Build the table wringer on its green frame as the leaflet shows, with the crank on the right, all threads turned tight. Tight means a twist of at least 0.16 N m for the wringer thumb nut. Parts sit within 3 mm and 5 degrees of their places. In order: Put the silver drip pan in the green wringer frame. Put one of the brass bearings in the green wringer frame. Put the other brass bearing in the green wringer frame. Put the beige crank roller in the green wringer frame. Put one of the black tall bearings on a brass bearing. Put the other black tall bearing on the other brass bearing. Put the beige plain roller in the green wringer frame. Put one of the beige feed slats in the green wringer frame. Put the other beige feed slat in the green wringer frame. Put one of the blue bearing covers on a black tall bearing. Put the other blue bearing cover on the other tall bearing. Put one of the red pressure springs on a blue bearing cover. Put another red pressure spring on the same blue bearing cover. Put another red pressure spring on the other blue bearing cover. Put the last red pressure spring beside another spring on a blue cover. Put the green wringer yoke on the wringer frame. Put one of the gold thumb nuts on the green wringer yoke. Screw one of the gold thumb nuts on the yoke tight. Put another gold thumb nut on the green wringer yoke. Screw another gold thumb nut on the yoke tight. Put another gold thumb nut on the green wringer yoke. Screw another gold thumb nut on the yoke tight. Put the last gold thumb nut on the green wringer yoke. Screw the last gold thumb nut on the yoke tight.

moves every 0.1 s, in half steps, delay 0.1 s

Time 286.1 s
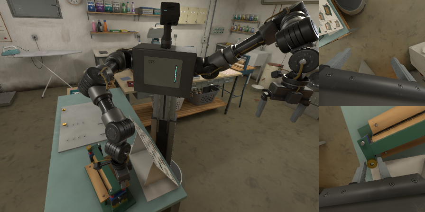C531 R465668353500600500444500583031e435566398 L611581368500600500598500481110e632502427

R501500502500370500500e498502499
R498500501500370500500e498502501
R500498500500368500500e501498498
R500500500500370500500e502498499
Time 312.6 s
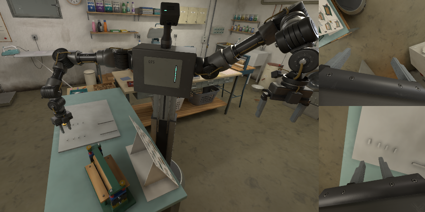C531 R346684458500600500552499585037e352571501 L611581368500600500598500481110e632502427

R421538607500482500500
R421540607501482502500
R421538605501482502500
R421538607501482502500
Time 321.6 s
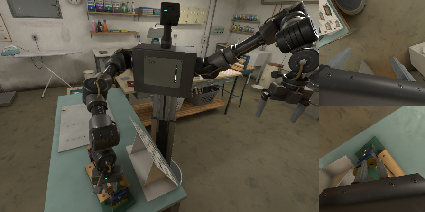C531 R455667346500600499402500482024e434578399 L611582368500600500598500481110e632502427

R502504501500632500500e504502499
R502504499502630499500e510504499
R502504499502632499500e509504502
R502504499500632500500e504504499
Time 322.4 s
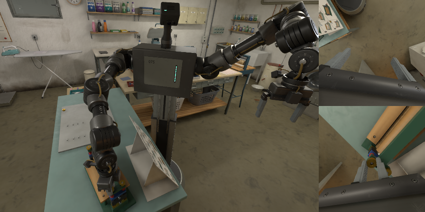C531 R455667345500600500513500599024e435578399 L611581368500600500598500481110e632502427

R499504498500632500500e504502499
R499504498500634500500e504502499
R498504499500634500500e502502499
R498504499500632500500e501504502
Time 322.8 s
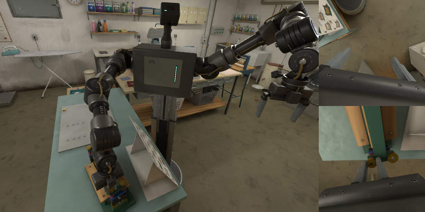C531 R455667345499600500585500552024e436578399 L611581368500600500598500481110e631502427

R498504501500632500500e498506501
R498504501500624500510
R501504502500584500507
R501502502500532500500
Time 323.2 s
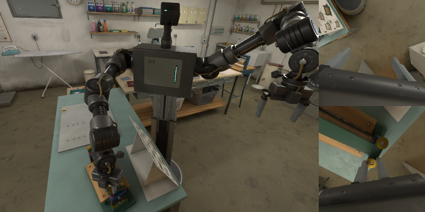C531 R454667345500600500597500477024e436579399 L611581368500600500598500481110e632502427

R501498502500460500500
R499498502500406500500
R501498502499376498500e494472495
R500500500499368498500
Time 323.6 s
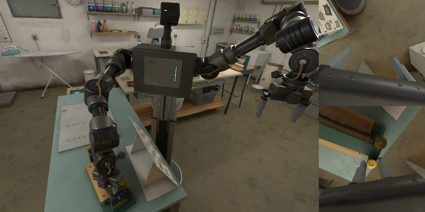C531 R455668345500600500598500480031e436579399 L611581368500600500598500481110e632502427

R498500501500368500500
R500500500500368500500
R500498500500368500500
R500498500500368500500
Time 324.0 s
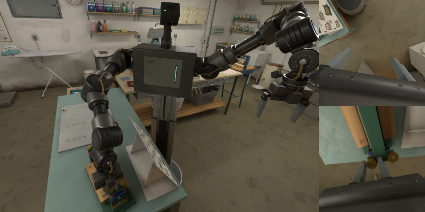C531 R455668345500600500577500564031e435573398 L611581368500600500598500481110e632502427

R501500502500368500500e502494499
R500500500500370500500
R498502501499370498500e494502502
R500500500499370498500e496500501
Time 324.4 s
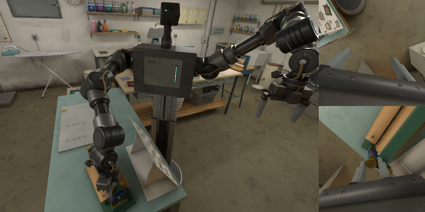C531 R455668345500600500498500600031e436571398 L611582368500600500598500481110e632502427

R500500500500370500500e499502502
R500500500498370501500e498498501
R500498500500368500500e501498502
R500498500500370500500e501500502
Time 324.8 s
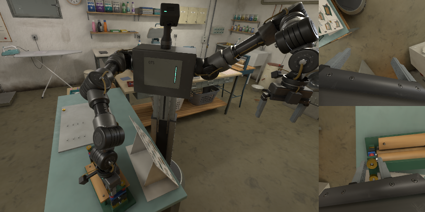C531 R455668345500600500421500562031e436571398 L611582368500600500598500481110e631502428

R501502502500368500500e501500502
R500498500499368498500e496500501
R498500501499368498500e496502499
R498500501500368500500e500500500
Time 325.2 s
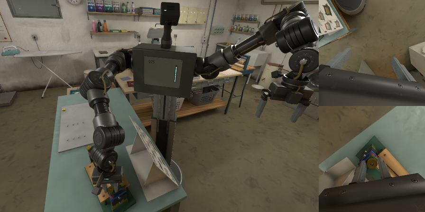C531 R455668345500600500402500478031e436570398 L611581368500600500598500481110e632502427

R500500500500368500500e502500501
R500500500500368500500e502502499
R500500500499370498500e498500499
R500500500499378498479e498498501
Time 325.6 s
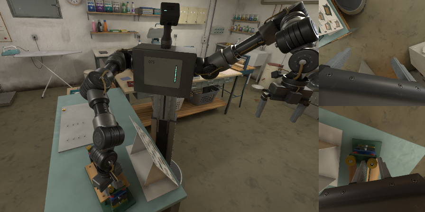C531 R455668345500600500456500410031e436570398 L611582368500600500598500481110e631502427

R500500500500418500500
R498500501500462500500
hold
hold
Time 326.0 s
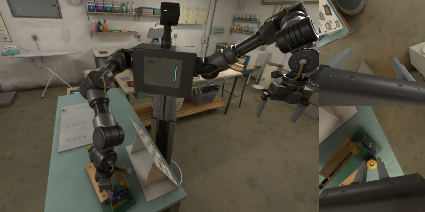C531 R455668345500600500514500401025e436570398 L611581368500600500598500481110e632502427

hold
hold
R500500500500550500500
R500500500500598500500
R500500500500628500500
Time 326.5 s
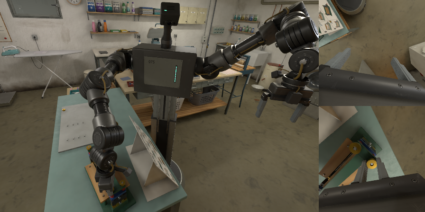C531 R455668345500600500504500400025e436570398 L611581368500600500598500481110e632502427

R500500500500632500500
R500500500500630500500
R500500500500630500500
R500500500500630500500
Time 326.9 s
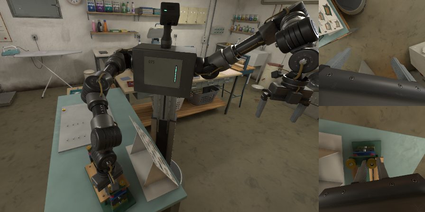C531 R455668345500600500426500433025e434576399 L611581368500600500598500481110e632502427

R500500500500630500500e502508499
R500500500500630500500e503500497
R500500500502632499500e506496498
R500500500502632499500e506500498
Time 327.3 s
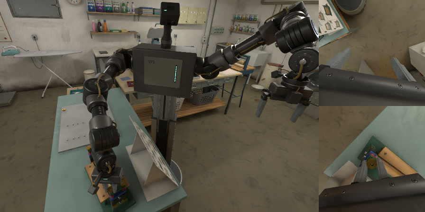C531 R455668345500600499401500514025e434578399 L611581368500600500598500481110e632502427

R500500500500630500500e501498498
R500500500500632500500e499498498
R500500500500632500500
R500500500502630499500e504502501
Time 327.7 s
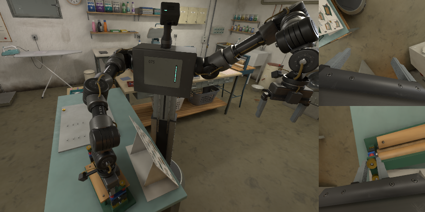C531 R455668345500600500450500587025e435578399 L611581368500600500598500481110e632502427

R500500500502632499500e508498498
R500500500500632500500e501496498
R500500500502632501500e506500500
R500500500502632499500e504500499
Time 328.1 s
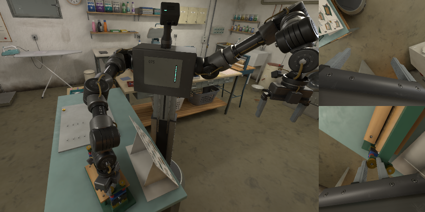C531 R455668345500600500535500594025e435578399 L611581368500600500598500481110e632502427

R500500500500632500500e502500499
R500500500500632500500e502502501
R500500500500632500500e502502499
R500500500500630500500e498502501
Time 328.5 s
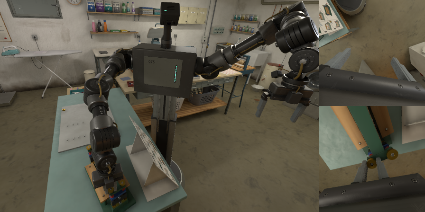C531 R455668345500600500595500531025e436578399 L611581368500600500598500481110e632502427

R500500500500622500510
R500500500500582500506
R500500500500530500500
R501500502500460500500
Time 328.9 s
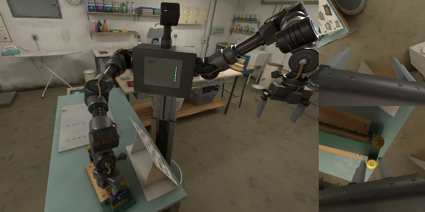C531 R455668345500600500590500456035e436580399 L611581368500600500598500481110e631502427

R501500502500406500500
R498498501500376500500
R498500501500368500500e499470496
R500500500500368500500
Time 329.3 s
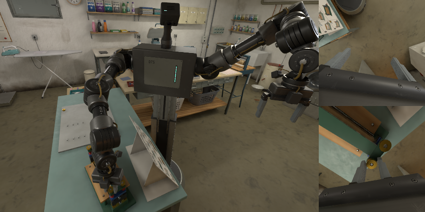C531 R455668345500600500600500502031e435578399 L611581368500600500598500481110e631502427

R501500502500370500500
R501498502500370500500
R498498501500368500500
R498500501500370500500e501494498
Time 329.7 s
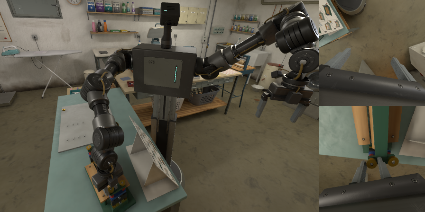C531 R455668345500600500560500580031e435572398 L611582368500600500598500481110e631502427

R500500500499370498500e498502499
R500500500499368498500e496504499
R500500500500370500500e501500502
R500500500500370500500e502500501
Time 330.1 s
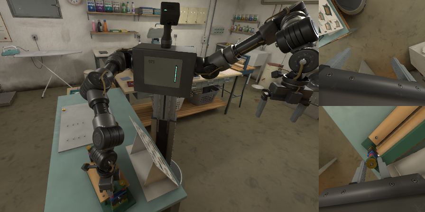C531 R455668345500600500487500599031e435571398 L611581368500600500598500481110e632502427

R500500500500368500500e502502499
R500498500500368500500e501498502
R501500502500370500500e500502500
R500498500499368498500e498496501
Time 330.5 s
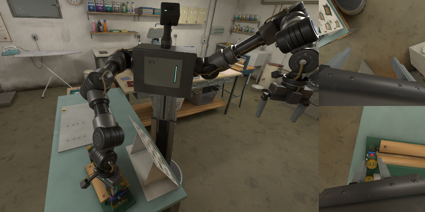C531 R454668345500600500410500543031e436571398 L611582368500600500598500481110e631502427

R500500500499368498500e498502499
R500500500499368498500e498500501
R500502500500368500500e501502502
R500500500498368501500e500498500 Le500498500
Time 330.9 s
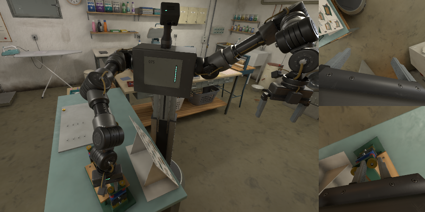C531 R455668345500600500410500457031e436571398 L611582368500600500598500481110e632502427

R501500502500370500500e502498501
R498498501500368500500e502498499
R498502501500378500479e501502502
R500500500499418498500
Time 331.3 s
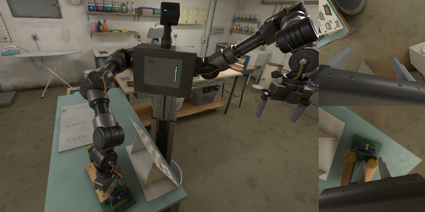C531 R455668345500600500466500406031e436571398 L611581368500600500598500481110e631502427

R500498500500462500500
hold
hold
hold
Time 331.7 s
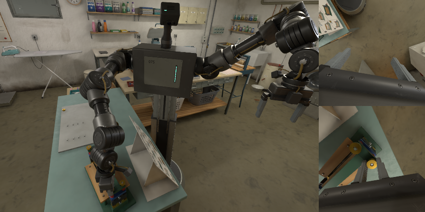C531 R455668345500600500514500401025e436570398 L611582368500600500598500481110e632502427

hold
R500500500500550500500
R500500500500600500500
R500500500500628500500
R500500500500628500500
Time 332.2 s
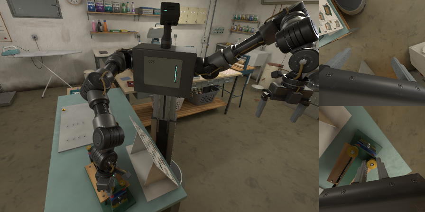C531 R455668345500600500483500402025e436572398 L611581368500600500598500481110e632502427

R498500501500632500500
R498500501500632500500
R499500502500632500500
R501500502500630500500e500506500
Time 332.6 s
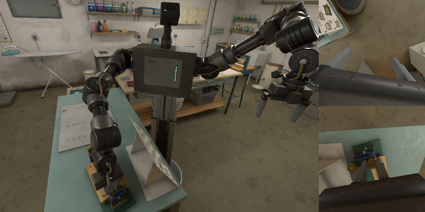C531 R455668345500600500419500441025e435577399 L611581368500600500598500481110e632502427

R501500502500630500500e501498498
R501500502500630500500e501498498
R501500502500630500500e501502498
R501500502500630500500e499498498
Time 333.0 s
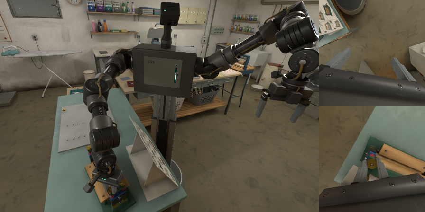C531 R455668345500600500404500526025e435578399 L611582368500600500598500481110e632502427

R501500502500632500500e501500498
R501500502502632499500e506500498
R501500502502632499500e504502501
R501500502500630500500e501502498
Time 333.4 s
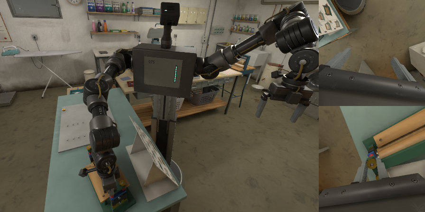C531 R454668345500600500470500595025e435578399 L611582368500600500598500481110e632502427

R500500500500630500500e500498500
R500500500502630499500
R500500500500630500500e503502497
R500500500500630500500e501498498
